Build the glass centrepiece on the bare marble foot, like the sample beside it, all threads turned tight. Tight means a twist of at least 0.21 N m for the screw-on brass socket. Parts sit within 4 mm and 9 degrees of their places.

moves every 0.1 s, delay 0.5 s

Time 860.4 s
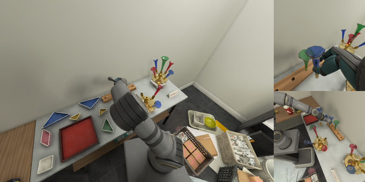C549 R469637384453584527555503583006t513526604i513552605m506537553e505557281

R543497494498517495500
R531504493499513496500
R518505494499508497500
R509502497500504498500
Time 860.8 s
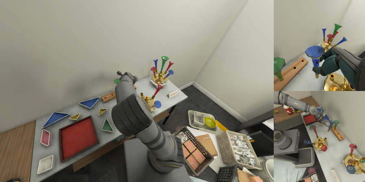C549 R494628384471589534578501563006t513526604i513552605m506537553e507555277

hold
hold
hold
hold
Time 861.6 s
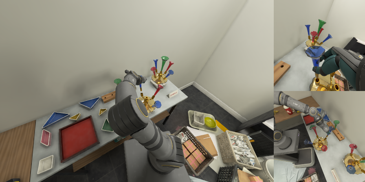C549 R509628382485592536590497544006t513526604i513552605m506537553e505556276

hold
hold
R504503496500500500500
R506509494499500501500
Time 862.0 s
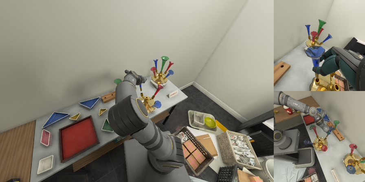C549 R509628382485592536590497544006t513526604i513552605m506537553e505556276

R506512493
R506511495
R505509496
R505507496
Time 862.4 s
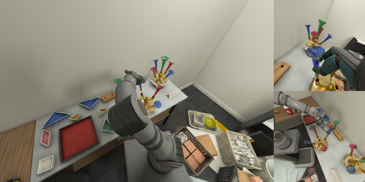C549 R509628382485592536590497544006t513526604i513552605m506537553e505556276

R504505497
hold
hold
hold
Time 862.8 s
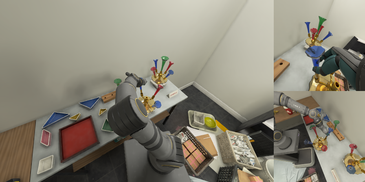C549 R510632380484592535590498545006t513526604i513552605m506537553e504557277

hold
R503499499
R504504497
R505510495t500507498i501493498m500500499
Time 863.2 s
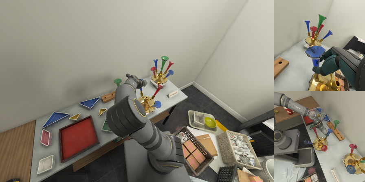C549 R510635380484592535590498544006t513526604i513552605m506537553e504557277

R505511495t500502500i500498500m500500499
R504507496t500499500i500501500m500500501
R504502498t500499500i500501500m500500501
R503500499t500498500i500502500
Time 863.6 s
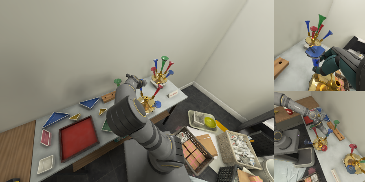C549 R510635380484592535590498544006t513526604i513552605m506537553e504557277

Rt500498500i500502500
Rt500497500i500503500
Ri500503500m500499502
Rt500498500m500500505
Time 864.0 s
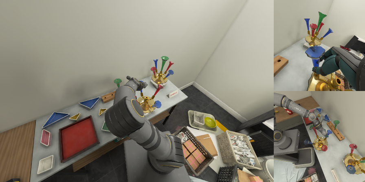C549 R511639378484592535590498544008t513525604i513554605m506537553e502558277

R503497499t500498500i500502500m500499506
R504490496t500496500i500504500m500500505
R505481492t500498500i500502500m500500502
R505475487501502500500t500496500i500503500m500500502
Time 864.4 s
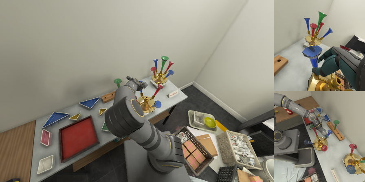C549 R511639378484592535590498544012t512522604i513556605m506537554e502558277

R502475482501504501500m500500502
R493482479502507502500
R482491478503508502500i500501500
R468502483505509502500
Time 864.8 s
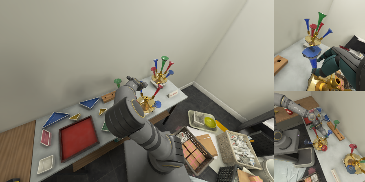C549 R511637377484592535590498544016t512520604i513560606m506536560e503558276

R457510491506509503500
R449517503507509503500
R446521513508508503500t501499500i500501500
R446524523509506503500
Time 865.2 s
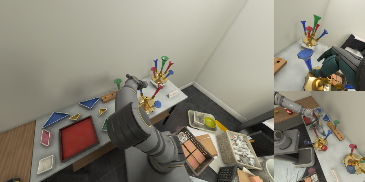C549 R510630372485592537592500540020t512517604i513562606m506536562e506555270

R449526529509504503500
R453527534510503503500
R460530536511503503500
R469534537512502503500
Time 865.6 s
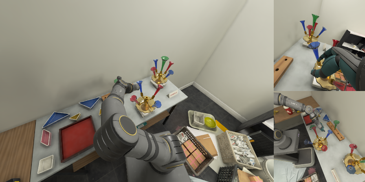C549 R494634370487588545596500529020t512517604i513562606m506537562e498561265

R479536537512502502500
R489532531511501501500
R497525524509501501500
R506515512
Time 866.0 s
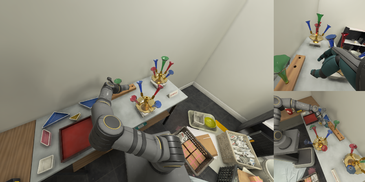C549 R476643381487583555597500523021t513516604i513563606m506537562e486576272

R512507504503501500500
hold
hold
hold
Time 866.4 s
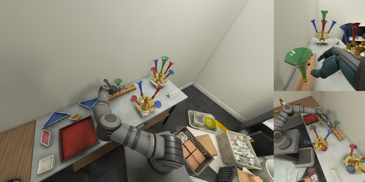C549 R466655394487574566598499521021t513516604i513563606m506537562e481594283

R521502498
hold
hold
hold
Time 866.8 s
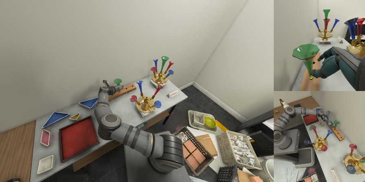C549 R463657396484571569597500523021t513516604i513563606m506537562e481599285

R521509504499504498500
R522516510499505498500t500503500i500496500
R524522514t500505500i500494500
R525520512499505498500
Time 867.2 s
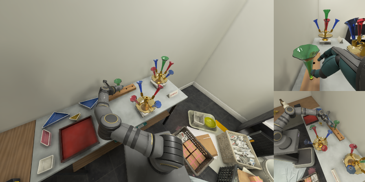C549 R463657397484571569597500523021t513516604i513563606m506537562e481599285

R526514506499505498500t500504500i500494500
R526508501t499504500i500494500
Ri500494500
Rt500504500i501494500
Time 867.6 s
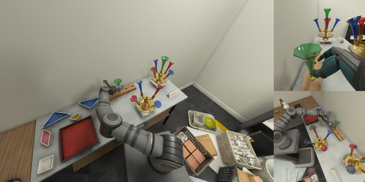C549 R463660399485571569597499523019t513517604i513561606m506537562e482601288

Rt500504500i501494500
Rt500504500i501494500
Rt500501500i500497499
Rt501505499i501494498m500500499
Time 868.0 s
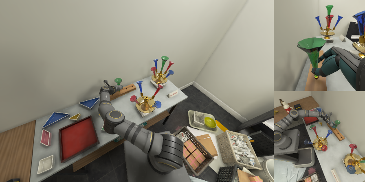C549 R461663402484571569597500523012t513521604i513555606m506537562e483606293

Rt501509497i501491496m500500497
Ri501492497
Rt501510497i501491497m500500497
R533502496m500500497
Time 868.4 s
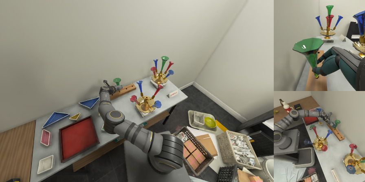C549 R461663403484571569597500523006t512524605i513549606m506537562e483606293

R532494496
R532483496m500500497
R533474494498508497500t501506499i501494498
R536469491498512498500t500499501i500499500
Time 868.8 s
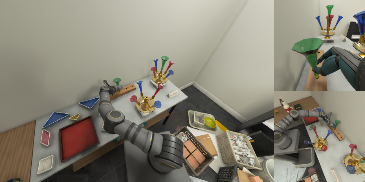C549 R461663402484571569597500523004t513525604i513548605m506537559e483606293

R542466483498516498500t500499501
R548464476498519498500t500501500i500498500
R554464468498521498500t500502501i500500501m499500507
R556465465499521498500t500502501i500499501
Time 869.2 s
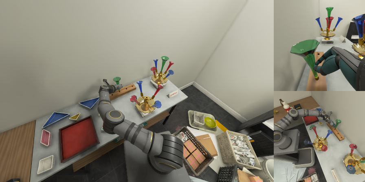C549 R461659402484571569597500523000t513532603i514542604m506537556e483604292

R556467463499521499500t500503501
R555468463499521499500t500505500i500499500
R547474470499517499500t500504500
R534486481t500506498i501494498
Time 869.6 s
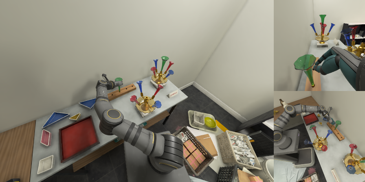C549 R465644398491571570599501512000t513531604i514542604m506537555e483596289

R521497491499506498500i501494498m500500498
Ri501495498m500500497
hold
Rm500500497
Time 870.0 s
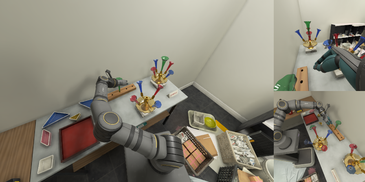C549 R479631387505571570600502491000t513533605i514543605m505537562e483585280

hold
R505506500499499500500t500503499i500498499m500500499
R501513504499498501500t500500499i500501500m500500502
R497518508498496501500t500493500i499509501m500500504
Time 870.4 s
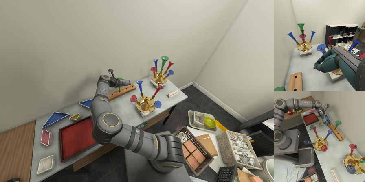C549 R484629384510572569599500485000t512534605i514542605m505537560e484582278

R495520509498494501500t500498500i499505500m500500504
R494521508497492501500t500493500i499508500
R493522508497492502500t500498500i499502500
R493523509497492502500t500493500i499507500
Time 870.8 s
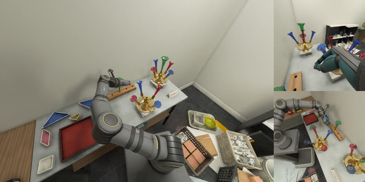C549 R483630384510572569599500486000t512534604i514543605m505537558e484582278

R494524510496491502500t501498500i500503500
R496524510496491502500t501493500i500507500
R497525510496491502500t500498500i500502500
R498526512496492502500t500494500i500507500
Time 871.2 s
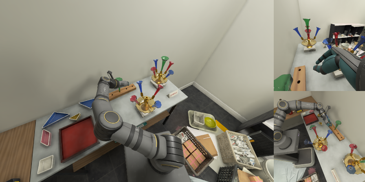C549 R478637388503574567600502495002t512529604i513550605m505537562e484585281

R499529513496491502500t500493500i500508500
R503529513497493501500t500493500
R508527512497494501500
R512520507
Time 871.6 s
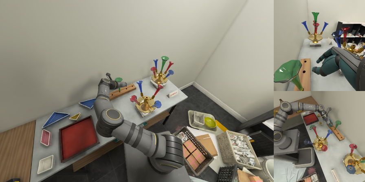C549 R472645392492577564600505507010t513523604i513555605m505537562e484588285

hold
hold
hold
hold
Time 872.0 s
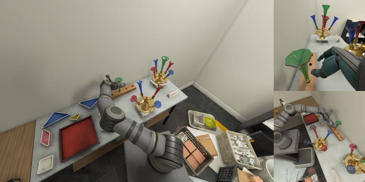C549 R466654398482578559598508519020t513517604i513563605m505537562e485592290

hold
hold
hold
hold
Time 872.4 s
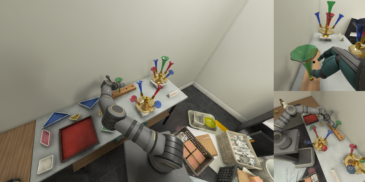C549 R464657400479579558597509523022t513516604i513564605m505537562e485594293

hold
R521506495
hold
hold
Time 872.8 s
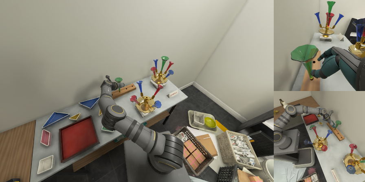C549 R464656400479578558597510523022t513516604i513564605m505537562e485594293

hold
R523514501498504495500
R525522506498505492500
R527528509498506492500
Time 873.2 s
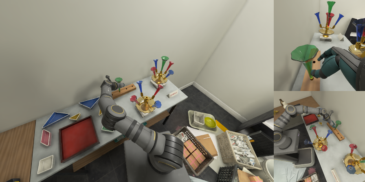C549 R464656400479578558597510523022t513516604i513564605m505537562e485594293

R528527507498507494500
R530520501
hold
hold
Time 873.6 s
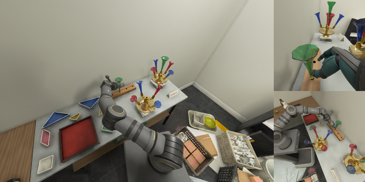C549 R464658401480579558597508523022t513516604i513564605m505537562e485595294

Rt500503500i500497500
Rt500505500i500495500
hold
Rt500504500i500495500
